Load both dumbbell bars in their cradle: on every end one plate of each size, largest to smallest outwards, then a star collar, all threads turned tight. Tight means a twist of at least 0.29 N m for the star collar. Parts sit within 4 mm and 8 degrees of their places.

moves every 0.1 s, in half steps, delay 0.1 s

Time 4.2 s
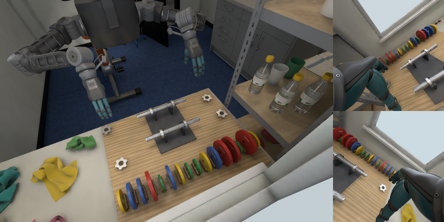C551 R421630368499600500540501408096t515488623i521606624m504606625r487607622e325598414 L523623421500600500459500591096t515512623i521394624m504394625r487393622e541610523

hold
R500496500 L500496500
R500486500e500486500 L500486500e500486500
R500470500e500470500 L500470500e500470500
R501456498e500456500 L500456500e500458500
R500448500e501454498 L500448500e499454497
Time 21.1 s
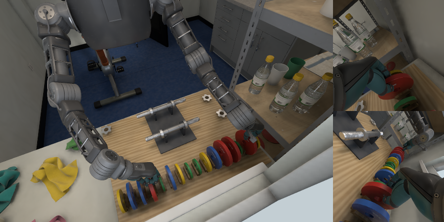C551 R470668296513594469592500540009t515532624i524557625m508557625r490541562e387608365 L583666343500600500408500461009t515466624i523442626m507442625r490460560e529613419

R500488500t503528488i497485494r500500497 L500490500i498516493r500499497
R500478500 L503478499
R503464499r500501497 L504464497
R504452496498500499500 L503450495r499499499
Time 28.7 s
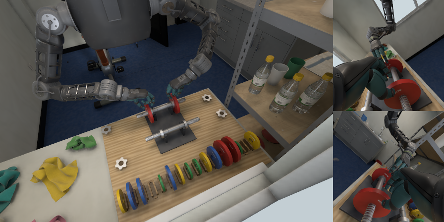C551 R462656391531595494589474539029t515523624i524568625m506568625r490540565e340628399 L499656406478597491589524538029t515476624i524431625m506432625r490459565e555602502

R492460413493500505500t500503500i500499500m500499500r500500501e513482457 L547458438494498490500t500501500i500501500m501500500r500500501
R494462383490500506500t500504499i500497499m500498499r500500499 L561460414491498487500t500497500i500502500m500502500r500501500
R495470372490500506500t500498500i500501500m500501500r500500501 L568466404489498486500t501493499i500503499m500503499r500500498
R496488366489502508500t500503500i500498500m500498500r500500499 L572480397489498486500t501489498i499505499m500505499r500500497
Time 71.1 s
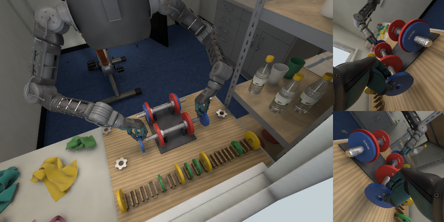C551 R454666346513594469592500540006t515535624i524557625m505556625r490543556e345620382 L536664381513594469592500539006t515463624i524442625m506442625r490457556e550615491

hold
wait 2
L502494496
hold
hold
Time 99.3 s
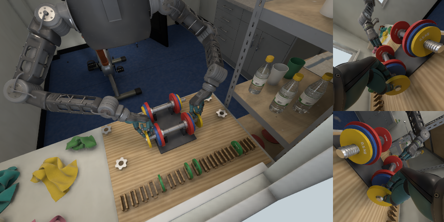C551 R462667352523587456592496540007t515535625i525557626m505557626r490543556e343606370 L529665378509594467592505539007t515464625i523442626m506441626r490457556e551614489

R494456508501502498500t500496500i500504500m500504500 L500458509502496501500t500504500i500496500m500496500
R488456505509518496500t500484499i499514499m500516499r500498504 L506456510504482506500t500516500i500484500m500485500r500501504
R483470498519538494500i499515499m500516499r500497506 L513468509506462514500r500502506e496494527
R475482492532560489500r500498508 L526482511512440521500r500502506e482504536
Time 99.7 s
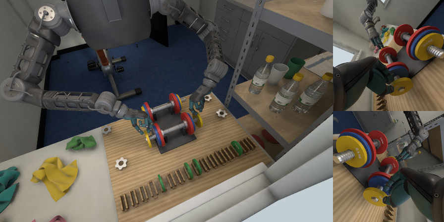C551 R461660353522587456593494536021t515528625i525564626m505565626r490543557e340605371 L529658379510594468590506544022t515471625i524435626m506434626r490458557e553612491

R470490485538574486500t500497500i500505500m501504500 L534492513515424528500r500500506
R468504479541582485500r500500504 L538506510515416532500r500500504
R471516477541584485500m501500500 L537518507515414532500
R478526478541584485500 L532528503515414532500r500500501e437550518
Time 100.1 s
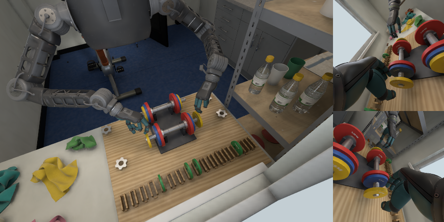C551 R455658351512595471598483486042t515518624i524575625m506576625r490540565e336612380 L535656382504598480557514581042t515482625i524425626m506425625r490460565e548613499

R484534479541584485500 L525534499515414532500e423562506
R493538483541584485500 L513542496515414532500e412568492
R500540487539584484500 L508542493516414530500e407568480
R506542492539582484500 L500540491516416530500
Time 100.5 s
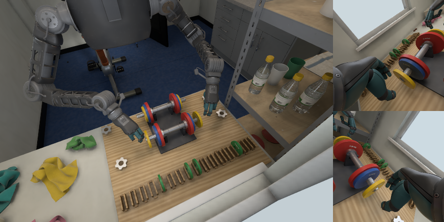C551 R451663348512599491575485436042t515518624i524575625m506576625r490540566e340623390 L539662382492599488505512599042t515482625i524424626m506425625r490460566e533625501

R513540497538576487500 L492538489515424528500
R525538504527552491500e557534529 L478538487511448519500
R538534510512526495500 L467534481505476507500
R547522517503508499500 L453522477
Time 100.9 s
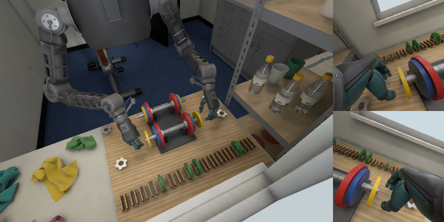C551 R454672347523597510527504404042t515518624i524575625m506576625r490540566e352633400 L538671380476597490448496585042t515482625i524424626m506425625r490460566e516636494

R557510524 L445508475
R560500523 L443500476
R554498522 L446500478500500500500t501500500
R533498514 L466500487t502500500
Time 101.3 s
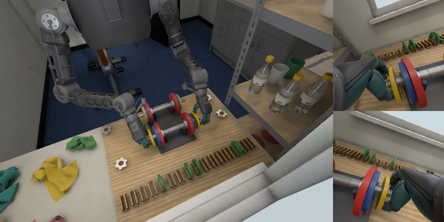C551 R464675351524597511523505403042t514518624i524575625m506576625r490540566e362636401 L528673376476597490446496584042t514482625i523425626m506425625r490460566e510638490

L487500496i500500499
Rt504499500
Ri501500501 Lt505501500i501501499
R506498505t505499501i502500501 L498496499t506501500
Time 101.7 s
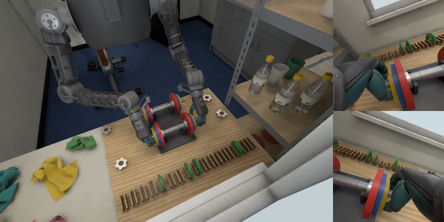C551 R468675352523597510523505403042t512518624i523575625m506576625r490540566e365637401 L524674374477597490445496584041t512481624i523424625m506425625r490460566e508639489

R497484501498496499500t506500501i502501501 L506482501500504500500i502501500
R489466495496490500500 L517464502498508499500t507501501
R489456477489472504500t506499500 L529452487496524491500i501501501
R490460462479454510500t502505500i500493500m500494500 L533454470493542483500t501495500i499505501m500505500
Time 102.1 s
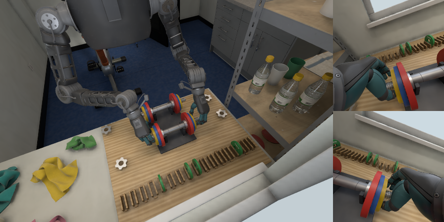C551 R466671352522597509527503404042t517518625i524576626m506576625r490540566e363636400 L526669374477597490449497586042t517482625i525425625m506425625r490460566e510639489

R496466445471440513500t498505500i499492499m500489500e466456429 L528460445491558478500t497489500i499510500
R504474439469434513500t497505500i499492499m500495500e471448425 L516468428489564477500t497495500i499506500m500505500
R509482433466432514500t498505500i500495500m500495500e481446426 L497480416488568474500t498496500i500505500m500505500
R514492431466430514500t499505500i500497500 L480492410488572474500i500501500m500501500
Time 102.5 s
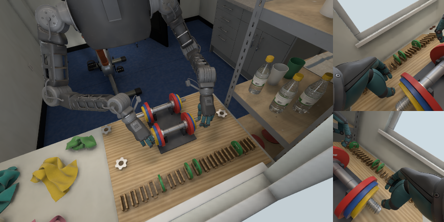C551 R466665340512599496565490424029t516523625i524567625m507568625r490540566e358628388 L531662363489599491487507599028t516474625i524433626m506430626r490460566e527634482

R520500434466430514500t500504499 L469504411488572474500t500493498i500504499m500503499
R522504433466430514500t501512497i499494498m500494498r500500498 L464510411488572474500t500499500i500501500m500501500e527478406
R523508436469430513500t500501500i500499500m500499500r500500501 L459514412488572474500t500495499i500504499m500504499r500500499e513480403
R521512437469432513500r500500501 L458514414487572473500t501491498i499505499m500505499r500500497e503478401
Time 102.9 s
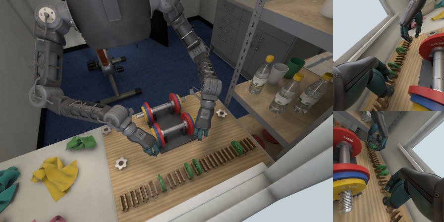C551 R470665326508597477593485468015t516532623i523562625m507563624r490540565e358617374 L526663345503599486539511592022t515471624i524435625m506433625r490460566e537629464

R521514439469434513500i500503501m500503501 L460512419488570474500t500501500i500499500m501500500r500500501
R523514445470436512500e543440450 L462512425490566475500m500499501
R522512446471440513500i500501500 L464512428489562477500r500500502
R517510444472444511500 L466512429489560477500
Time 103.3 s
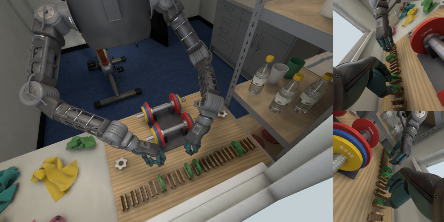C551 R475667313513591461599492515021t515528625i523565625m507565625r490540566e365605363 L518665328511596476578506562020t515470624i524436625m506435625r490460566e537624443

R517510453480456508500 L469510437493546483500
R515510461489476504500 L475508447496524491500
R512506472 L482506464
R507506486 L491504482
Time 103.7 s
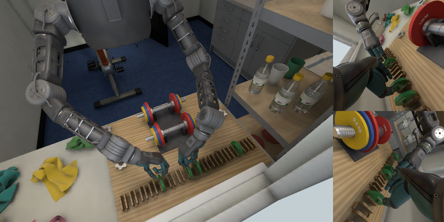C551 R478669303520587455592500539022t515528625i523565625m507565625r490540566e375602360 L513667315513594469592500539021t515471624i524435625m506435625r490460566e531618427

R503502495 L496502494
hold
hold
hold
hold
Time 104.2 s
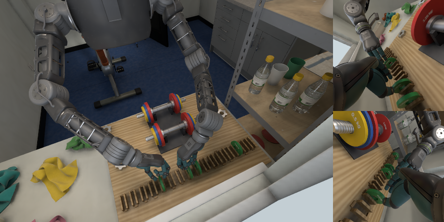C551 R479669302519587454592500539022t515528625i523565625m507565625r490540566e378602360 L512667314514594469592500540021t515471624i524435625m506435625r490460566e529617424

hold
hold
hold
L499500502
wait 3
R501508498 L501508498
R503518499 L501518498
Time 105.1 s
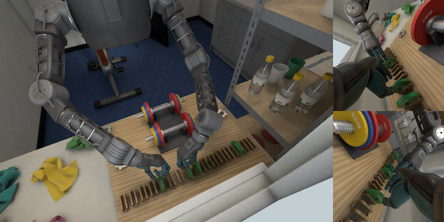C551 R479670302519587454592500539022t515528625i523565625m507565625r490540566e378602360 L512667314514594468592500540021t515471624i524435625m506435625r490460566e529617425

R503528499 L500528500
R503530499t500506500i500495500m500495500 L499532502t500496500i500504500m500505500
R502528501 L499530502
R500522500t500506500i500495500m500495500 L500522500t500496500i500505500m500506500
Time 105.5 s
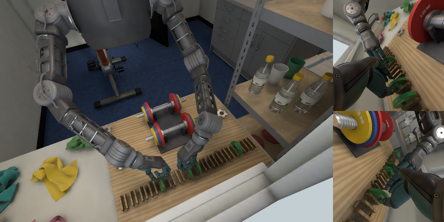C551 R479674302519587455592500539019t515529625i524564625m507564625r490540566e380604362 L512672314513594469592500540020t515471624i524436625m506436626r490460566e528618424

R500512500t500505500i500495500m500494500 L500512500t500497500i500505500m500506499
Rt500505500i500495500m500495500 Lt500497500i500505500m500506499
R500500500t500505500i500494500m500494500 Lt500497500i500505500m500501500
Rt500502499i500499499m500498499 Lt500496500i500505500m500499500
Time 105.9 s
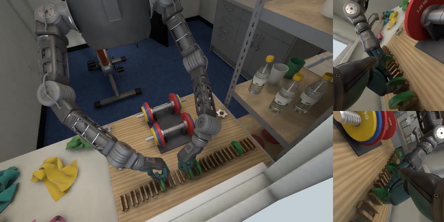C551 R479677302519587455592500539007t515535625i524558626m507558626r490540566e382606363 L512675314513594468592500540010t515466624i524441625m506442625r490460566e527618424

Rt501509496i499496498m499496497r500500499 Lt500498499i500502499m500502499
Rt501517494i498494497m499493496r500500497 Lt501492497i499505498m500506498r500500498
Rt502521493i498491497m499491496 Lt501485494i498508496m500509496r500500497
Rt502519493r500500497 Lt501483494i497509496r500500497
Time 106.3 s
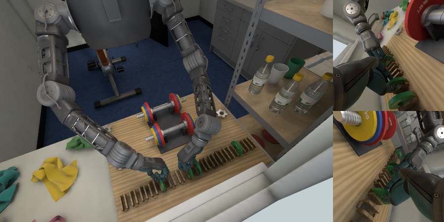C551 R479677302519587454592500539005t515536624i524557625m506556625r490540565e382606363 L512675314513594468592500540006t515464624i524443626m506443625r490460566e527618424

R500494500r500500497 L500496500i498510496m499508496r500500497
R500488500m499491495 L500486500r500500497
R503470499r500500497 L500468500t502484494r500500497
R503454499 L503450499r500500497
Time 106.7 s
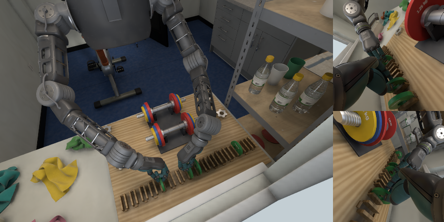C551 R479677302519587455592500539004t515538624i524557626m506557626r490540561e381605363 L512675314513594469592500540004t515463624i524444625m506444625r490460562e527618424

R499444502r500501497e473472482 L503442504
R493448510e466472483 L503444513r500499497
R482450527 L505444534
R470456547t501518493i498490496m500491496r500501498 L511444555
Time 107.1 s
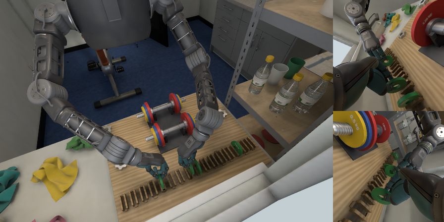C551 R478667303519587454592500539004t515537624i523557626m505556625r490541558e376601360 L512664315514594468592500540004t516464624i525444625m506444625r490459558e531617426

R458464566 L521452569i497509497r500499499
R453476580500498500500 L531468576
R448494590 L547488584
R449508597500500500500 L560502590
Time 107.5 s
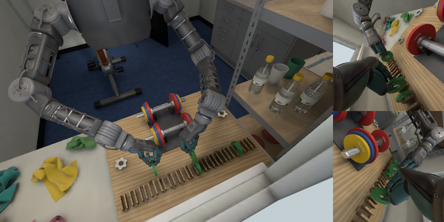C551 R471660315520587454592500539004t515537624i523556625m506557626r490542556e360598359 L516655328514594468592500540004t516463624i524444625m506444625r490458556e539619438

R449520602 L567512594
R453522599500500500500 L570516593
R459524591 L570520593
R470524579e459514529 L568520592
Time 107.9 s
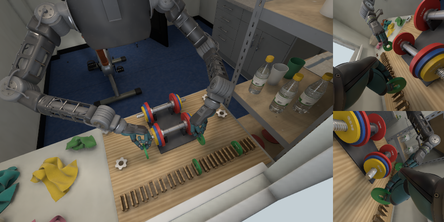C551 R460663335520587454592500539004t515537624i523556625m506556626r490542556e345600365 L528657347514594468592500540004t516463624i524444626m506444625r490458556e548618457

R481522560e477512520 L553522591
R491516540 L533522590
R496508522 L505524588
R499504511 L490524582
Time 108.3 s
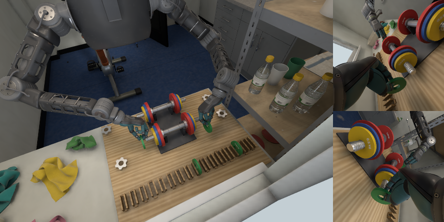C551 R456667349520587454592500539004t515537624i523556625m506556626r490542556e339603370 L539661366514594468592500540004t516463623i524444626m506444625r490458556e554614477

L481520564
L482512545
L487506522
L493502510
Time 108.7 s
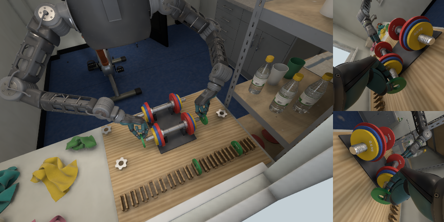C551 R455668350520587454592500540004t515537624i523556625m506556626r490542556e339603371 L536665380514594468592500539004t516463623i524444626m506444625r490458556e555610490

hold
hold
hold
Re499508506
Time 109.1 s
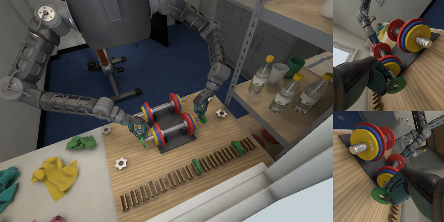C551 R455668350520587454592500540004t515537624i523556625m506556626r490542556e339603371 L535666381513594468592500539004t516463623i524444626m506444625r490458556e555609491

Re498522517 Lt501485495i498510496r500499499
Re497534528
Re499538533
Re501538534
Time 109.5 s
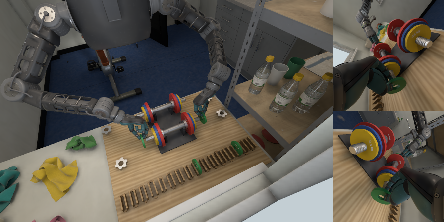C551 R455668350520587454592500540004t515537624i523556625m506556626r490542556e338607374 L535666381513594469592500539004t515464624i523444625m506444625r490457555e555609491

Re502536532
hold
R500498500
hold
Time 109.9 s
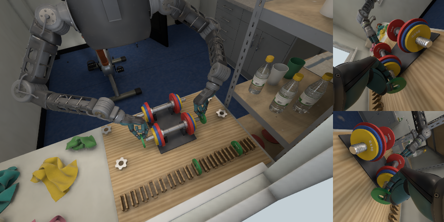C551 R455668350520587454592500540004t515537624i523556625m506556626r490542556e339614379 L535666381513594469592500539004t515464624i523444625m506444625r490457555e555609491

hold
hold
R506496501503500495500 L490496497498500504500
R512492504504500488500 L480494495496500507500
